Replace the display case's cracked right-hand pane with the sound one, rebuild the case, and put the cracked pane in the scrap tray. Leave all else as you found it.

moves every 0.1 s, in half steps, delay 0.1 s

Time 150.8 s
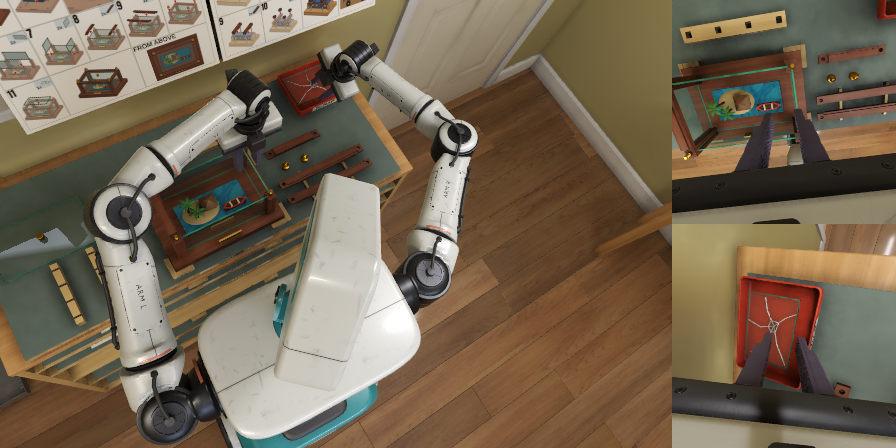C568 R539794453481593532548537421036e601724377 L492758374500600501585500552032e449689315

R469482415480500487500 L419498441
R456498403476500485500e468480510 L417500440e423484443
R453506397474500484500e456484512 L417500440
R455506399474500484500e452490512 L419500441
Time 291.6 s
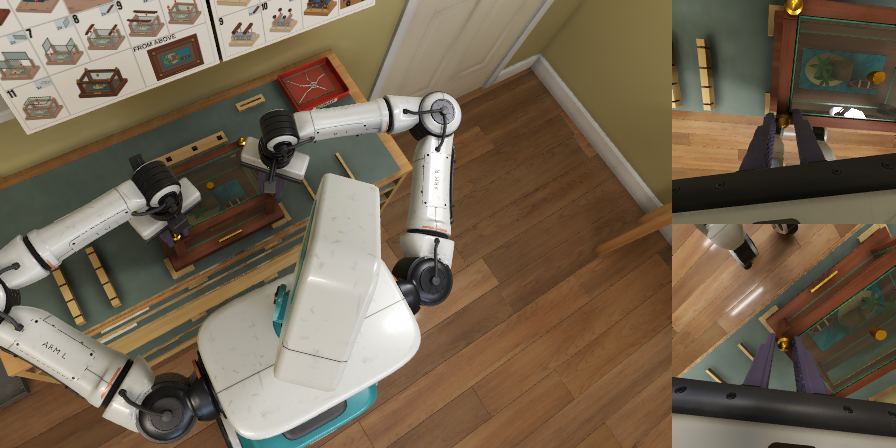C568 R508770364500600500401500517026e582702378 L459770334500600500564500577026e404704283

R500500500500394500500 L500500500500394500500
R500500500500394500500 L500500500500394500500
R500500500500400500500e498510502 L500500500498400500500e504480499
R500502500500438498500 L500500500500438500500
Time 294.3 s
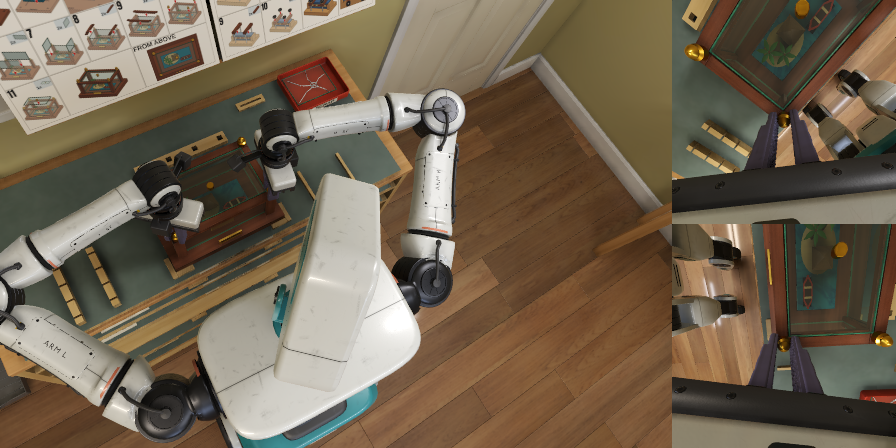C568 R508770364500600499476500597019e582697376 L459770334500600500596500472018e403708284

R500500500500606498500e497478492 L500500500500606500500e496506499
R500500500500606498500 L500500500500606498500
R500500500500606500500 L500500500500606498500
R500500500500606500500 L500500500500606500500
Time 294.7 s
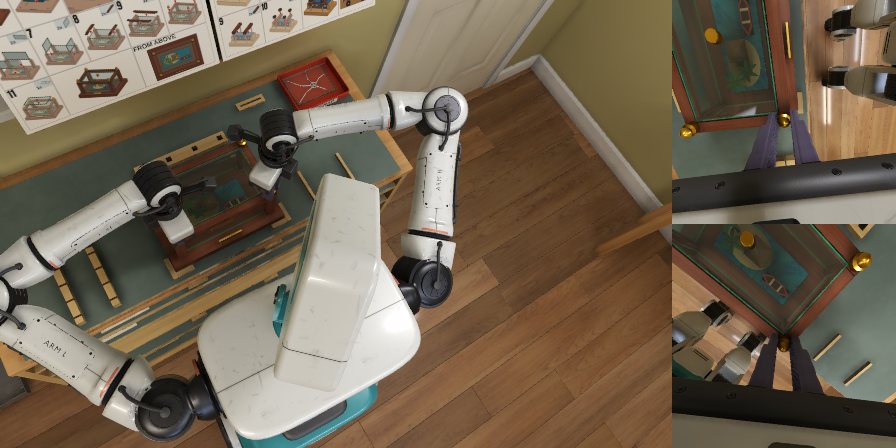C568 R508770364500600499562501579019e582693374 L459770334500600500537500407018e403711285

R500500500500606498500e495476489 L502500500500606500500
R500500500500606498500 L502500500500608500500e498506500
R502500500500606498500 L500500500500608498500
R502500500500606500500 L500500500500606500500
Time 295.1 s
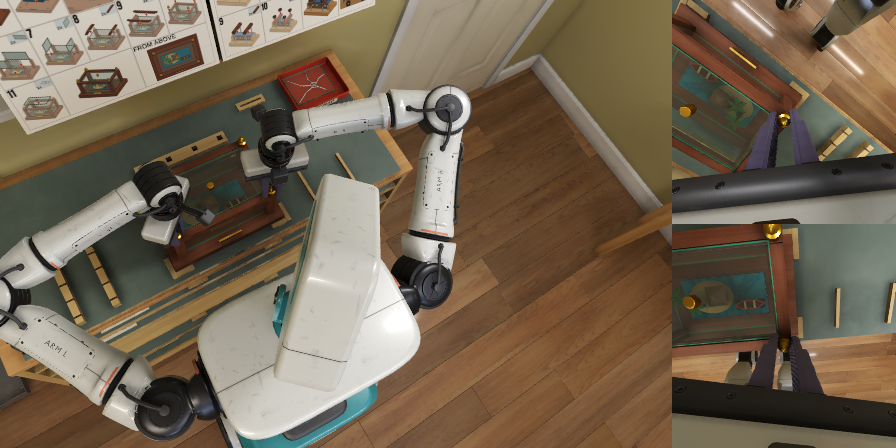C568 R508770364500600499598500520019e582689373 L459770334500600500468500405018e403713285

R502500500500608498500 L500500500500606500500
R500500500500608498500 L500500500500608500500
R500500500500606498500e492470485 L500500498500610500500e500504502
R500500498500606500500 L500500498500608500500
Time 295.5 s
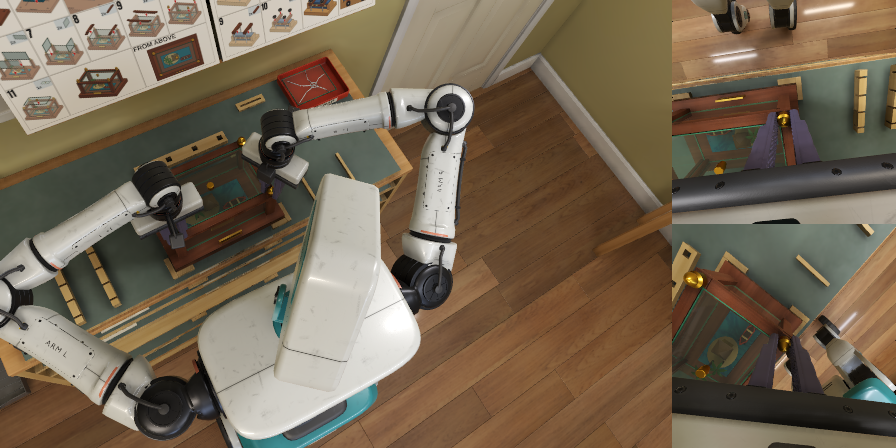C568 R508770364500600500582500443019e581684371 L459770334500600500410500456020e403715286

R500500498500602500500 L500500500500600500500
R500500500500564500500 L500500500500564500500
R500500500500524500500 L500500500500524502500
hold
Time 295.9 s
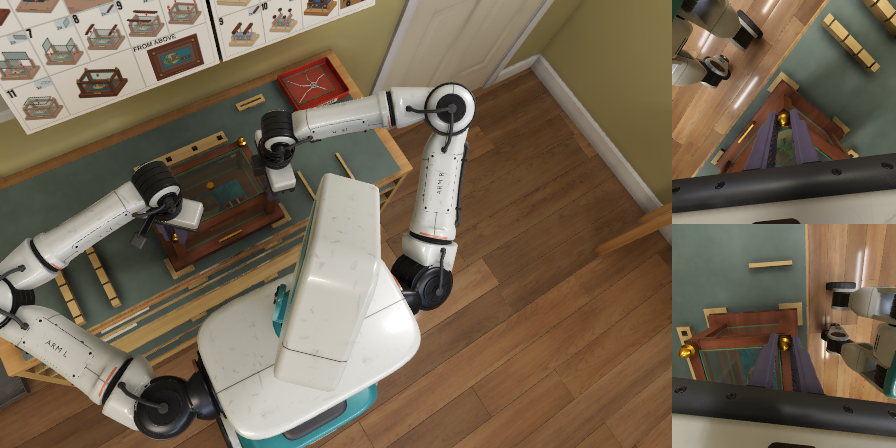C568 R508770364500600500529500404019e580679368 L459770334500600500403500523019e403717286

hold
R502500500500500500527 L500500500500500500527
hold
hold
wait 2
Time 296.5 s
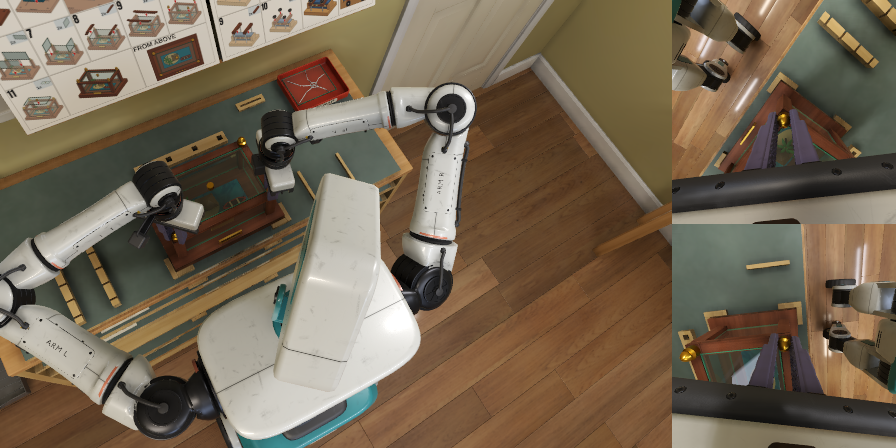C568 R508770364500600500528500404029e580679368 L459770334500600500403500524031e403716286

hold
R498498500
R498494500 L500496500
R500490500 L500490500
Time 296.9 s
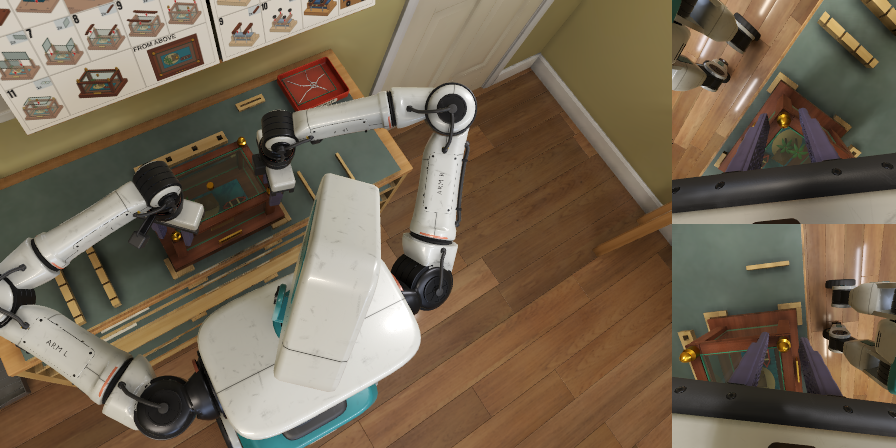C568 R508770364500600500528500404046e580679368 L459770334500600500403500524046e403716286

R500486500 L500484500
R500480500 L500480500
R500472500 L500472500
R502464502 L498464500e501474496
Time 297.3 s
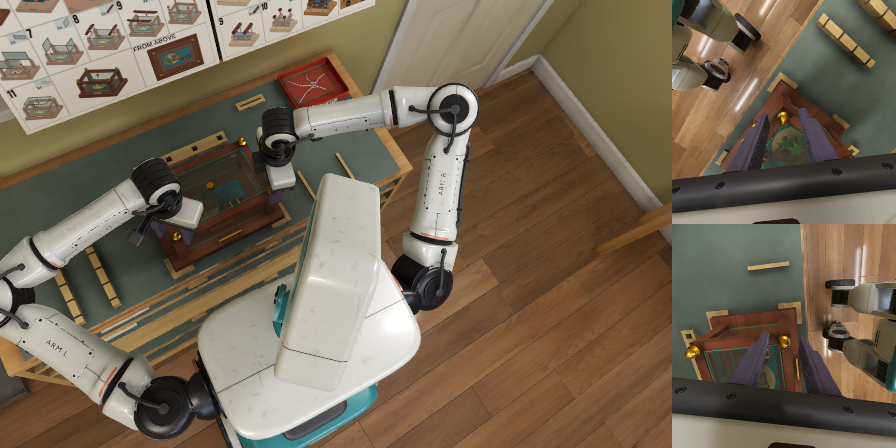C568 R508766364500600500528500404046e581678366 L459766334500600500403500523046e403714287

R513448512 L485448494e496454481
R527438522 L466438485e489454464
R549448541 L441448474e477476444
R569466558 L418466465e469498427
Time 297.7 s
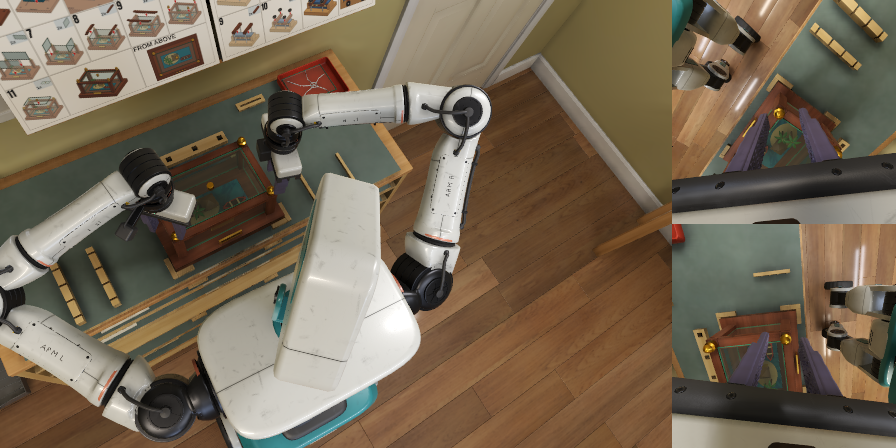C568 R513755368499600500528500404046e589676364 L454755332500600500403500524046e401706279

R578476567 L407476459
R578480565 L409478459
R571482558500500498500 L416480463
R558484550e538510491 L429484470
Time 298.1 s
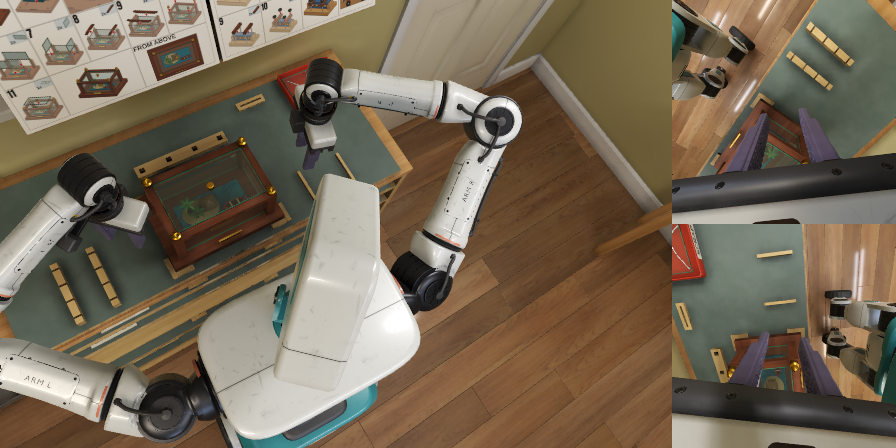C568 R529749381499600500528500404046e604681363 L434749323500600500403500524046e395709262

R534492531 L458492482
hold
L498500500
hold
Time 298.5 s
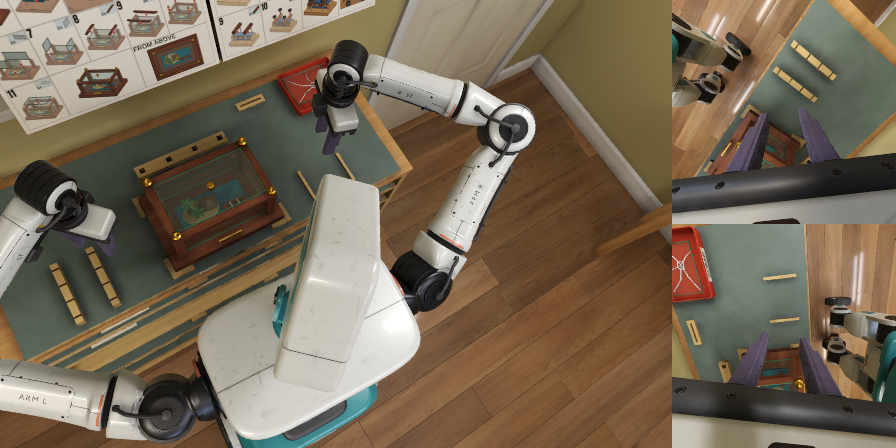C568 R536748387500600500528500404046e607682362 L427748320500600500403500524046e394709259

hold
hold
hold
hold
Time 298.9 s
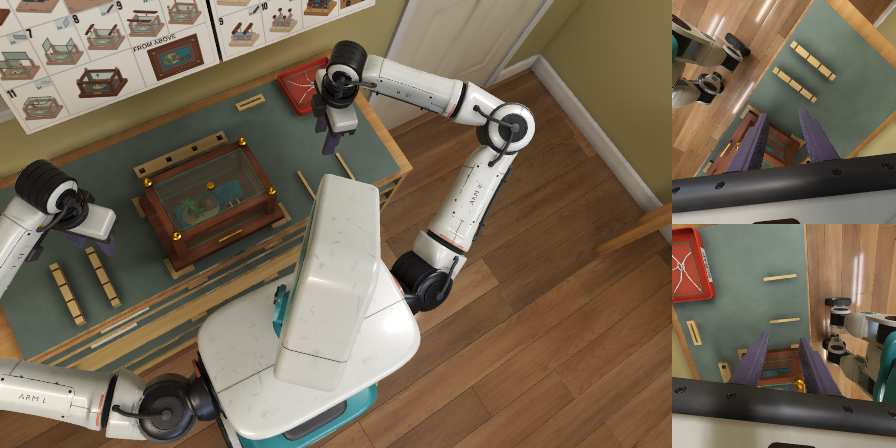C568 R535748387500600500528500404046e607682362 L427748320500600500403500523046e394709259

hold
hold
hold
hold
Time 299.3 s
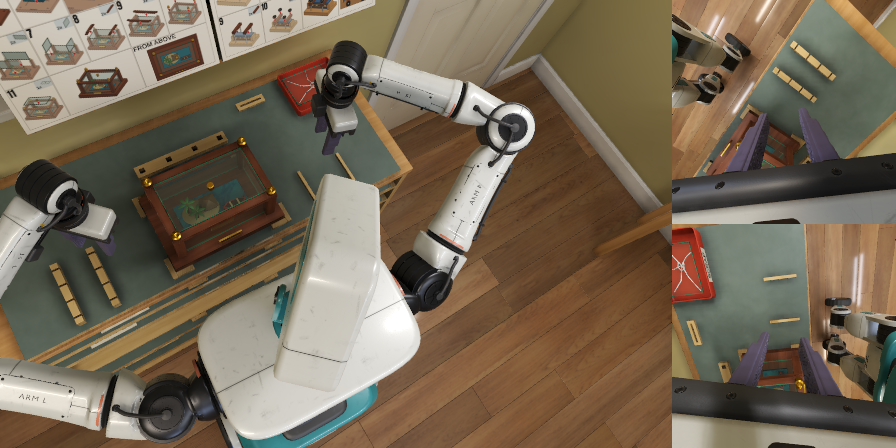C568 R535748387500600500528500404046e607682362 L427748320500600500403500523046e394709259

hold
hold
hold
hold
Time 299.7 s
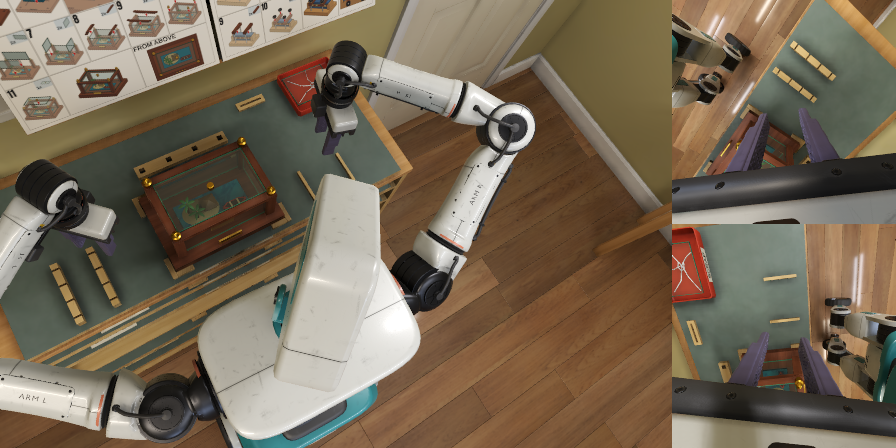C568 R535748387500600500528500404046e607682362 L427748320500600500403500523046e394709259

done
